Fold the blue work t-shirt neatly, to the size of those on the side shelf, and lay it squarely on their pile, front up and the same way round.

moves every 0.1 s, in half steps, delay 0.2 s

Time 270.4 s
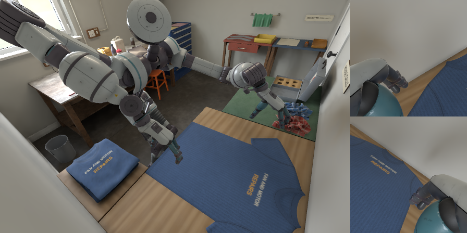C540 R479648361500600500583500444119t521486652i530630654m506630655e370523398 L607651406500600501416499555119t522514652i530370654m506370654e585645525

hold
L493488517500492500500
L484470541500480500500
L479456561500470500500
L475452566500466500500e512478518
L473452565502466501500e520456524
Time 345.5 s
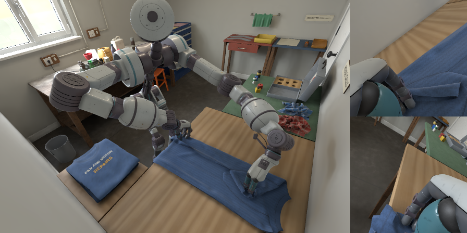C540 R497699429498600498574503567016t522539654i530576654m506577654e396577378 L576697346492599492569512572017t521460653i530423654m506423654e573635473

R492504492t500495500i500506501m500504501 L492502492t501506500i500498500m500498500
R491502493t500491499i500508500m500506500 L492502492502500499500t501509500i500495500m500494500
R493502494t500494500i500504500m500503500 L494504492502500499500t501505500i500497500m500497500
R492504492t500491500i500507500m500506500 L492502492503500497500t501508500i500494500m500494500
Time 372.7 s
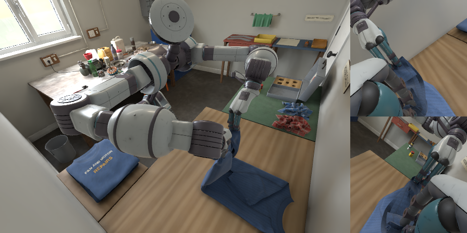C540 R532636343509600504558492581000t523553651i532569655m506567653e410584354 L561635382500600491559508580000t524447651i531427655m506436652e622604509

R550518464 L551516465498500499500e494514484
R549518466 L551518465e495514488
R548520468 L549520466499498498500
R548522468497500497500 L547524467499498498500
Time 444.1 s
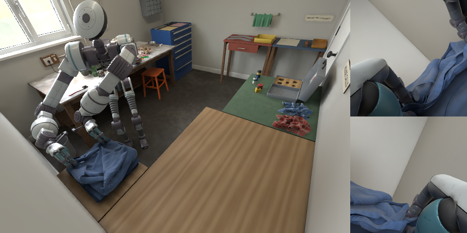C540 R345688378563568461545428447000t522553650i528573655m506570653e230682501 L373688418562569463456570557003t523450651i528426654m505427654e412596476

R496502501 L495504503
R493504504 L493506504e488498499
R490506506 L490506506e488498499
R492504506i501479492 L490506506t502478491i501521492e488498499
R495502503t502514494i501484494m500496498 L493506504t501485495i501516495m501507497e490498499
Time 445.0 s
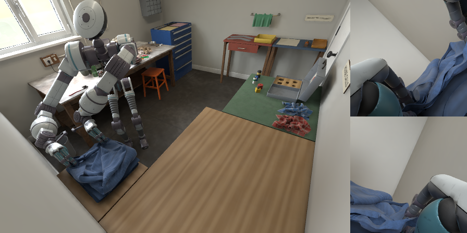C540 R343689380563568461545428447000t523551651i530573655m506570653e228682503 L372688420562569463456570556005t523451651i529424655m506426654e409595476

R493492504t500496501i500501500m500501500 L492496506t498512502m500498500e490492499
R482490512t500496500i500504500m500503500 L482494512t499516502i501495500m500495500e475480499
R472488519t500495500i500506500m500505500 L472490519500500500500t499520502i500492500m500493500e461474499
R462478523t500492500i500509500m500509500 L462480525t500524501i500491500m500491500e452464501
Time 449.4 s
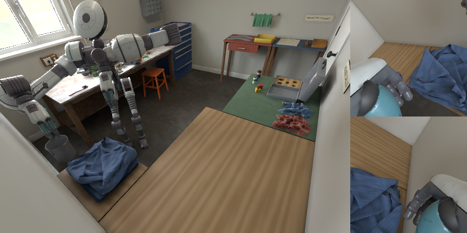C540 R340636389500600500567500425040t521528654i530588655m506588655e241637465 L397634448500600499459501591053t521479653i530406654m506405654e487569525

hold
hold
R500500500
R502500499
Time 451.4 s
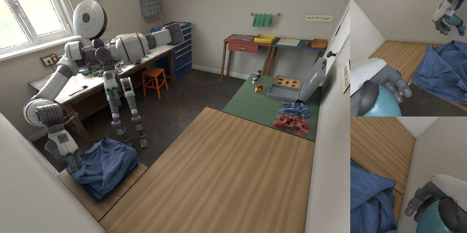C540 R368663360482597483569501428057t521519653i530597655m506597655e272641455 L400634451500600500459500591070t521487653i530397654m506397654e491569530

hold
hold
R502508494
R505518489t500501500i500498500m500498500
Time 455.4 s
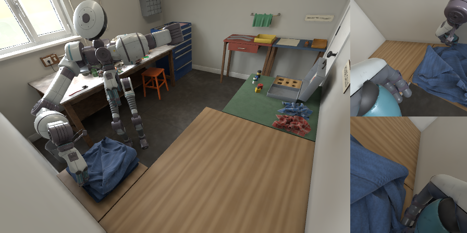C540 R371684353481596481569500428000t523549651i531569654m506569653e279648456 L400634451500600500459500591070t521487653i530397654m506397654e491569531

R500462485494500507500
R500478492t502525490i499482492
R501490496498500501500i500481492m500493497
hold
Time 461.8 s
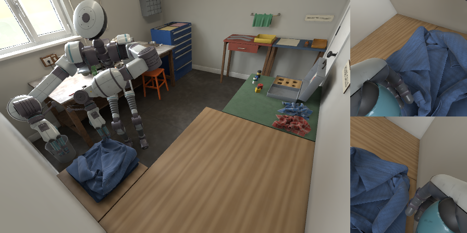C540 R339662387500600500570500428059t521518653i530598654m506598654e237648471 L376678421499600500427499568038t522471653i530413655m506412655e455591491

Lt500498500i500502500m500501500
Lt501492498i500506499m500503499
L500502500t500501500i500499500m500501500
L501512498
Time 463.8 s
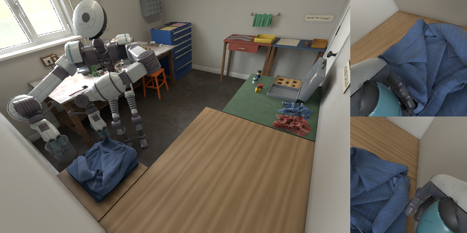C540 R339663387500600500570500428060t521518653i530598654m506598654e237648471 L374684423500600500426500567000t522446649i529428653m506432651e453596489

Lt503482493
Li499518493
Lm500504499
Lt503482492i498519493
Lm500505499
Lt503481491i498519492
Lt503480491i498520492m500504498
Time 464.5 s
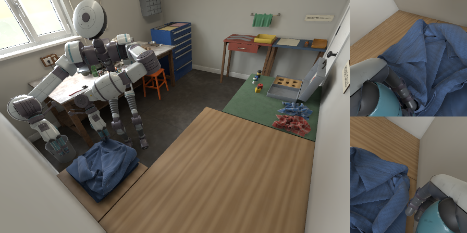C540 R339663387500600500570500428060t521518653i530598654m506598654e237648471 L374684423500600500426500567000t522445649i531430654m506435651e453596489

Lm500504498
hold
L506492500500502500500t504479491e505488504
L510482501500506500500m501505498e516478511
L518468503500510500500
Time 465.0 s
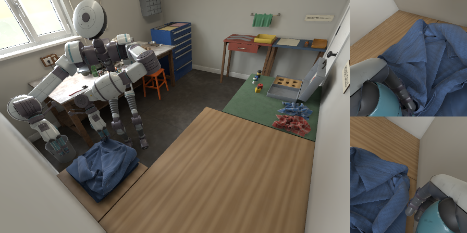C540 R339663387500600500570500428060t521518653i530598654m506598654e237648471 L374684423500600500426500567000t520445650i529430654m506436652e453596489

L522460502500512500500i500521492
L524464503500512500500i500521491
L516474502499510502500t504478490
L510486501i501522491m500506497
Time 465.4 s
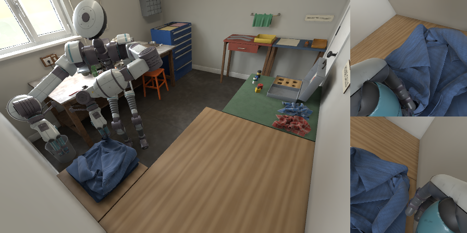C540 R339662387500600500570500428060t521518653i530598654m506598654e237648471 L377679423500600500430500571000t521445650i529430655m506436652e457592492

hold
hold
hold
Li496513494
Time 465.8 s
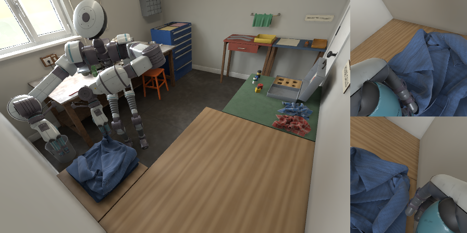C540 R339663387500600500570500428060t521518653i530598654m506598654e237648471 L380675424500600500433500574000t520441649i532437653m506437652e461590495

hold
L507494504501504498500t505482492i496515493m501506497
L515488506501510498500
L524480509500516500500e534480526
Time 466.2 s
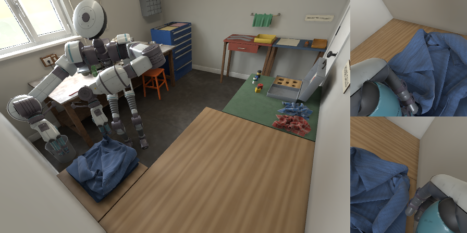C540 R339663387500600500570500428060t521518653i530598654m506598654e237648471 L380675424500600500433500574000t519440649i531436653m506436652e461590495

L530476513499520502500e542480535
L535472514499522502500e550480543
L534470512500522500500
L528478510502518501500t506482491i500517492
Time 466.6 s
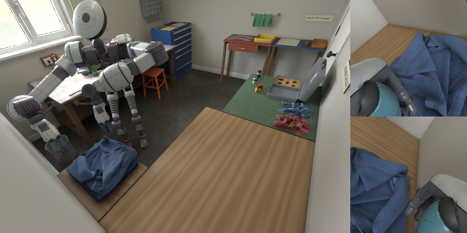C540 R339663387500600500570500428060t521518653i530598654m506598654e237648471 L384672425500600500441500581000t518440649i529435654m506435653e467587499

L519480505500514500500t505488494i501513494m500504498
L511494505t504496497i500507497m499502500
Lt502503500i499502499m499499501
Lt501510502i499496501m499496502
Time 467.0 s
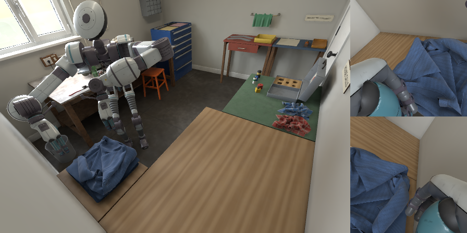C540 R339662387500600500570500428060t521518653i530598654m506598654e237649471 L390666427500600500452500588000t519440649i532436653m506435653e475584507

Lt501510503i500496502
hold
L500500500500504500500t501500500i500502500m500501500
L498500501500510500500t500506501i500496500m501496500
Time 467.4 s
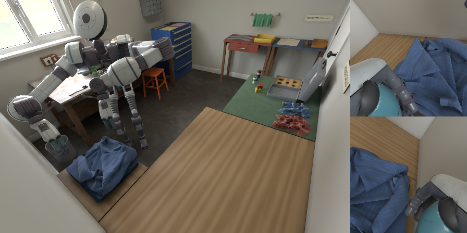C540 R339663387500600500570500428060t521518653i530598654m506598654e237649471 L390666427500600500453500588000t519447650i532433654m504433654e476584507

L496502501499518502500i499496500
L494504500499524502500t500507502i499495500m501495500e517500515
L494506500502530501500t501504501i499497500
L491506502502536501500t501504501i500496500m500497500
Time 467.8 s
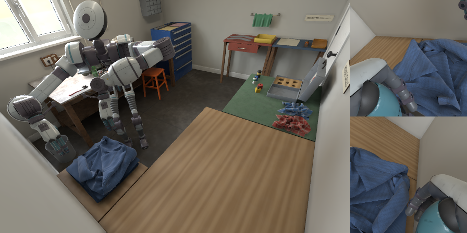C540 R339663387500600500570500428060t521518653i530598654m506598654e237649471 L390666428500600500459500591004t520454651i531430655m505429655e477584508

L491510502502538501500i500497500m500497500
L490510499499538502500i500498500e518506518
L490510499499538502500t501503501i499498500m501497500
L490510499499538502500t501502501
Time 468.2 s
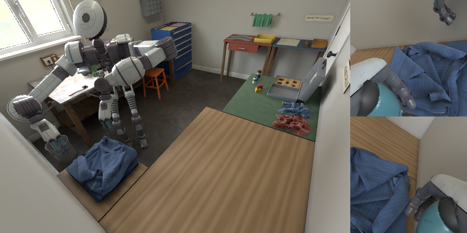C540 R339663387500600500570500428060t521518653i530598654m506598654e237648471 L388668428501600501482499598013t521459653i531425655m505425655e480585511

L492512500499536502500t501504501i499496500m500497500
L490516499497536503500t500501500i500499500m500499500e511508511
L490518497497538503500t500504500i500496500m500496500e513512512
L490520497497538503500t500500499i500500499m500499500e510514509
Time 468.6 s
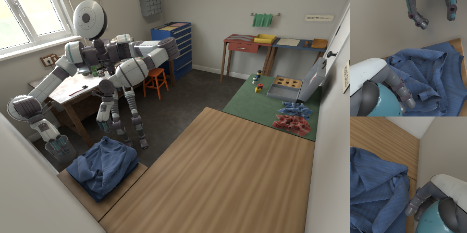C540 R339662387500600500570500428060t521518653i530598654m506598654e237648471 L386670428501600501509499600019t521462654i530423655m506422655e483587514

L490522497497536503500t500503500i500497500m500497500e510516507
L489524495495536505500t500501500i500499500m500499500e505514504
L491522495495532505500t500504500i500495500m500496500e505514504
L493520496497526503500t500501500i500499500m500499500
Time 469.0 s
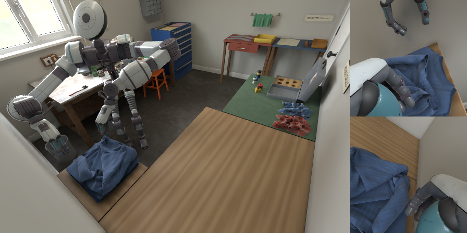C540 R339663387500600500570500428060t521518653i530598654m506598654e237648471 L384675427500600499535501594023t521464653i530421654m506420655e485589515

L495514496498520501500t500504500i500496500m500496500
L495510496498514501500
L496506499499508502500m500498500
hold
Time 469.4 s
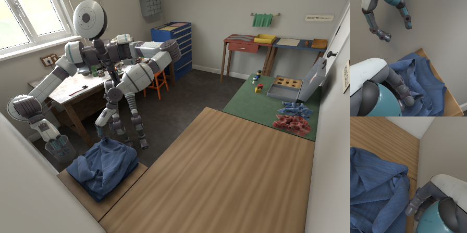C540 R339662387500600500570500428060t521518653i530598654m506598654e237648471 L382679426498600497553504585029t521467653i530417655m506417655e486591516

hold
hold
L499516498501500498500t500501500i500499500m500499500
L495532495502500499500
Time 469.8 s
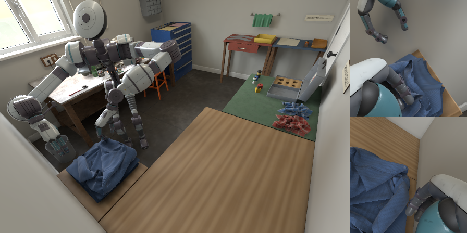C540 R339663387500600500570500428060t521518653i530598654m506598654e237648471 L382679426497600496556504583034t521469653i530415655m506415655e486591515

L491540489502500499500
L490534483
L487524480e479508478
L487518480t500498500i500502500m500502500e483508481
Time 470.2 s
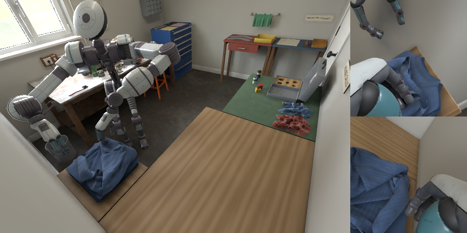C540 R339663387500600500570500428060t521518653i530598654m506598654e237648471 L381685424498600498556503583035t521470653i530414655m506414655e484594513

L491510487t501497500m500501500e491506489
L499510498t501491498i500505499m500502499e499504498
L503506503t500498500i500501501m500500501
Lt500494499i500503500m500501501
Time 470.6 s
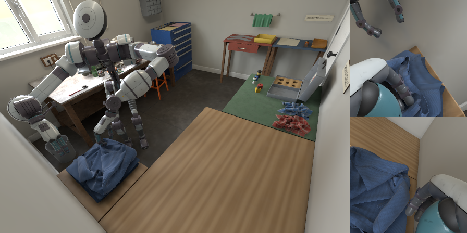C540 R339663387500600500570500428060t521518653i530598654m506598654e237649471 L378688421498600497556503583029t521467653i530418654m506418653e481596510

L503506505t501484496i500511497m500505499
L505508505t503472491i500519494m500509497
L505506505t503475491i500518494m500510497
L505504505m500508498
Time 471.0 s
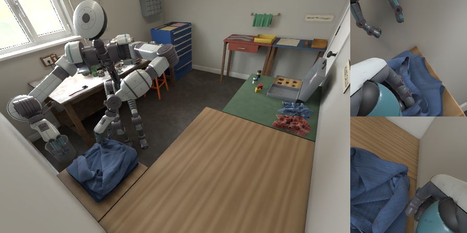C540 R339663387500600500570500428060t521518653i530598654m506598654e237648471 L379688421498600497556504583012t522454650i530424653m506420653e481596510

L504502507t501485494i499513496m500507499
L504502507t501484494i499514496
L505502505t502483493i500515495m501507498
L505504505t502482493i500516495m501508498
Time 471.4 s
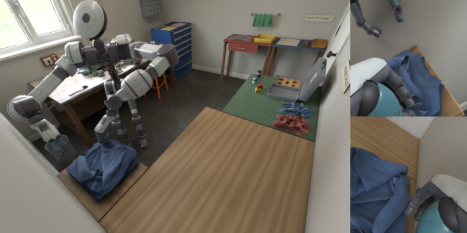C540 R339663387500600500570500428060t521518653i530598654m506598654e237648471 L379688422498600497556504583001t523448649i529427653m505425653e482596511

Li500517494m501508497
Lt502481492m500508497
Lt502480492i499518493m500509497
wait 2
Lt502479491i500519493
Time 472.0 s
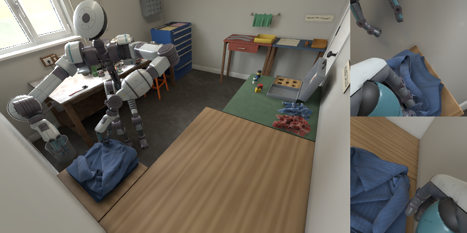C540 R339663387500600500570500428060t521518653i530598654m506598654e237648471 L380688423498600497556504583000t523448650i529428654m506428653e482596511

Lm501509497
hold
Lt502478490
Lm500509496
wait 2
L503496503i500519492
L505486504
L507474504
L508462502
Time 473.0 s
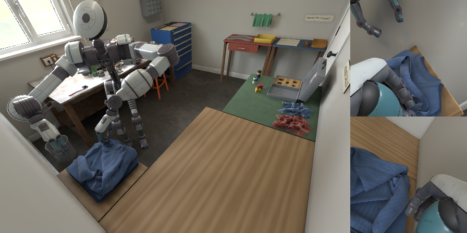C540 R339663387500600500570500428060t521518653i530598654m506598654e237648471 L380687423498600497556504583000t523449650i530428654m505429654e482595511

L513452504
L520446503e513464520
L523450506e512466522
L521458506e511474520
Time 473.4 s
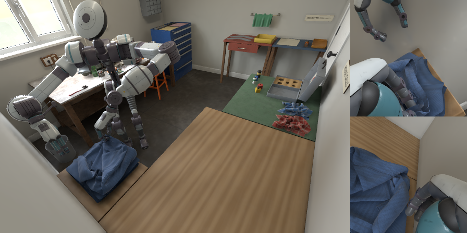C540 R339663387500600500570500428060t521518653i530598654m506598654e237648471 L382680423498600497556503583000t523449650i530428654m506430654e484592514

L517472505e512482518
L514480502e509492513
L508486500e504490507
L503498503e501498502
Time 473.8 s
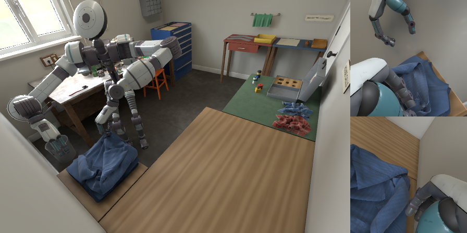C540 R339663387500600500570500428060t521518653i530598654m506598654e237649471 L386672425498600497556503583000t523449650i530428654m506430653e487586518

L500498500
hold
hold
hold
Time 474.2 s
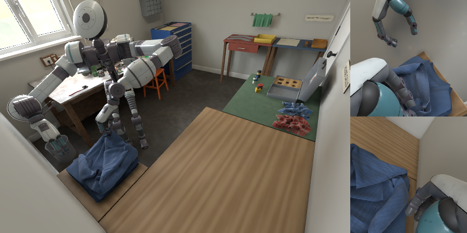C540 R339663387500600500570500428060t521518653i530598654m506598654e237648471 L387670425498600498556503583000t523449650i530428654m506430653e487585519

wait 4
R507508504t500501500
R514516508501500498500t501506500i500497500m500498500
R525528515503500497500t500501500i500499500m500499500
R532536519503500497500t500504500i500496500m500496500
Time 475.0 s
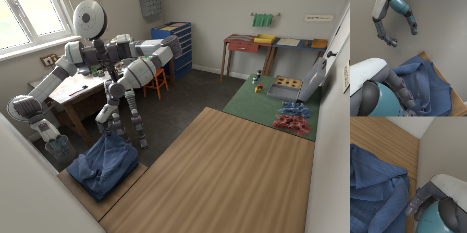C540 R339663387500600500570500428059t521518653i530598654m506598654e237648471 L387670425498600498556503583000t523449650i530428654m506430653e487585519

R542550522504500495500t500504500i500495500m500495500
R547558524504500495500t500505500i500494500m500494500
R547566526505500495500t500507500i500493500m500493500
R544564523t500509500i500491500m500491500e517530507
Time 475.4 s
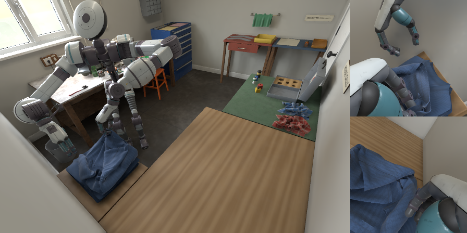C540 R346670390503600502570500428051t521523653i530594654m506594654e239653472 L387670425498600498556503583000t523449650i530428654m506430653e487585519

R536560519502500499500t500501500i500499500m500499500e512526508
R527550514t500508498i500494499m500497499
R518540509t500499500i500499500m500499500
R513532506t500502500i500497500m500496500
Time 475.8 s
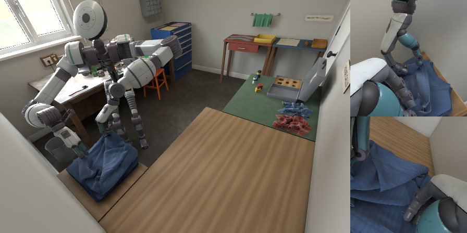C540 R355683395505600505570500428035t522530653i530585654m506586654e243660473 L387670425498600498556503583000t523449650i530428654m506430653e487585519

R508520502t500501501i500497501m500496501
R502516501m500496500
R499516502t500503500
R499520502t500508498i500494498m500497499
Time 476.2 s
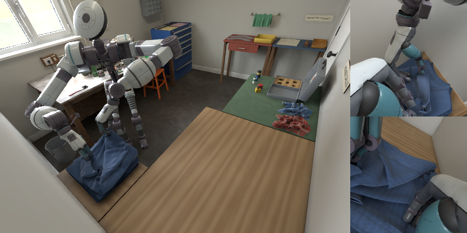C540 R358690396505600505569500428030t522532653i530583654m506583654e245663474 L387670425498600498556503583000t523449650i530428654m506430653e487585519

Rt501519495i500488496m500494499
Rt502524493i500485495m500492498
Rt502516495i500491497
Rt501505499i500497500m500495500
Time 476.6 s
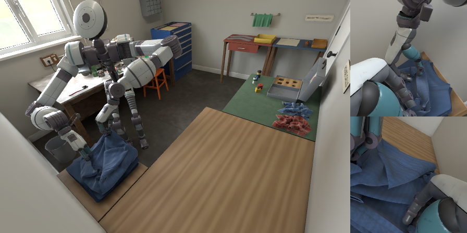C540 R358690396505600504570499428017t522541651i530575653m506581653e245663474 L387670425498600497556503583000t523449650i530428654m506430653e487585519

Rt500498501i500500501m500498501 Lt502478491i499518493
R497512503t499495502i500502501m500499502 Lt501485495i499514495m501505498
R497510503t499494502i500502501 Lt500491498i499510497m501503499
R498510501t499493502i500503501 L504498501t499494498i499508497
Ri500503501 L507494504t499496499i500507498m500502499
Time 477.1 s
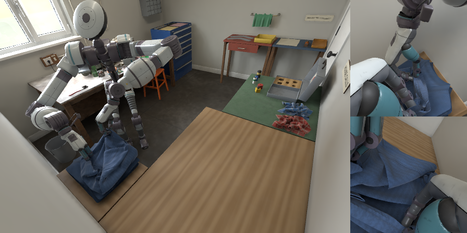C540 R359690396505600503570499428005t523549650i530570652m505577652e245663474 L387670425498600497556503583000t523449651i530428654m506430654e487585519

Rt500496501m500499501 L510490507t499497499i500506498
Rt500496501i500502501 L510488507t499498500i500505499m500501500
L509488507t499498500i500503499
L509490507t500499500
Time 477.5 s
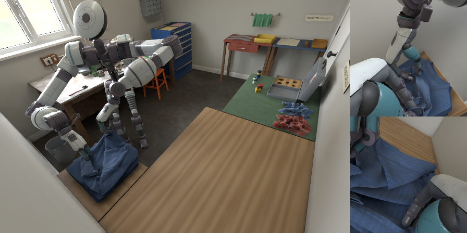C540 R359690396505600504570499428012t522542652i530574653m506577653e245663474 L388669426498600497556503583001t523451652i530429654m506430654e489585520

Rm500500501 L510492507
Rt500498501i500501500 L510492507
L507494504i500502500
hold
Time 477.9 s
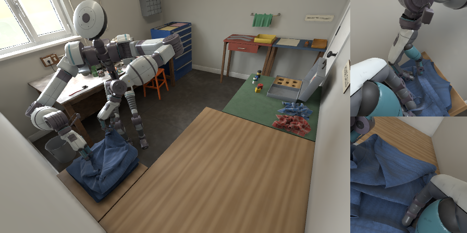C540 R359690396505600504570499428015t522540652i530575654m505577653e245663474 L390667427498600497556503583002t522452653i530430654m506430654e490584523

hold
hold
Rt500498500
hold
L499502498
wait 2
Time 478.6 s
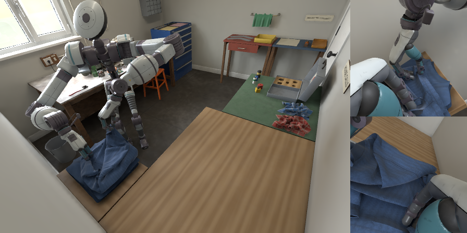C540 R359690396505600504570499428016t522540653i530576654m506577653e245663474 L391666428498600497556503583002t522452653i530430655m506430654e491584524

hold
hold
R498500501 L500500500498500501500
R498488501i500501500m500501501 L502500501495500505500t500495499i500504499m500502500
R501468498t500496500i500504500m500503501 L501502502490500507500t501492497i500506498m500503499
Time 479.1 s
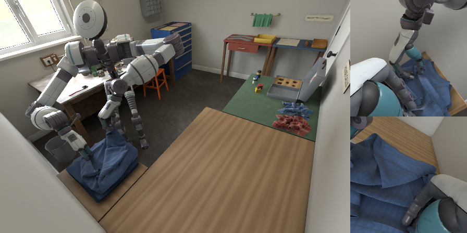C540 R359690396505600504570499428016t521539653i530576654m506577653e245663474 L391666428498600497556503583002t522452653i530430655m506430654e491584524

R504450495t500497501 L503500503487500509500t501491497i499507498
R513436489500498500500t500495501i500507501m500506501 L502500507483500510500e522520527
R525436484500496500500t500498500i500503500m500503500e529470471 L505500505480500513500m500502499
R541438478502490499500t500496500i500505500m500505500 L502502507482500514500
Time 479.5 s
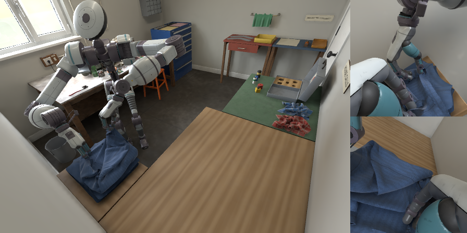C540 R359683395505600505570500428023t521536653i530579654m505580654e246661472 L391666428493599490555512582000t522451652i530431655m506432654e494587527

R555444474503486497500t500499500i500501500m501500500 L503500503484500512500
R566458473505482497500t500496500i500503500m500503500 L501504504487500509500
R573464471503482497500t500498500i500501500m500501500 L501502502490500506500
R578470472503482497500t500495500i500504500m500505500
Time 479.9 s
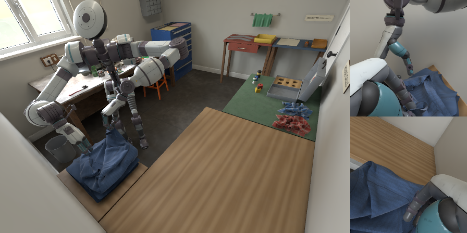C540 R368671391506600507575500434031t521532653i530584655m506584655e254655465 L392666428485596478554527580000t522451652i529431655m506432653e499593533

R581478477503482497500t500499500i500501500m500501500
R584486482503482497500t500496500i500504500m500504500 L500500500
R582494488502484499500t500499500i500501500m500501500
R583500494502488499500t500496500i500505500m500504500
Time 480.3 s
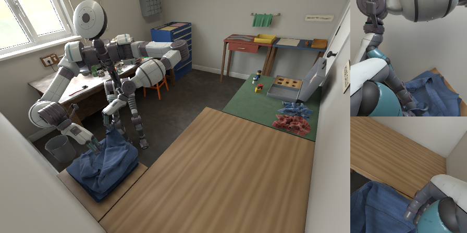C540 R384665385507599511583500445038t521529653i530587654m506587655e272651458 L392666428483595475553530579000t522451652i529431655m506432653e501597535

R582504498501490498500t501499500i500501500m500501500
R582506502501490498500t501496500i500504500m500504500e569486492
R579510506501490498500t500499500i500501500m500501500e566486496
R569510507501492498500t500495500i500504500m500504500
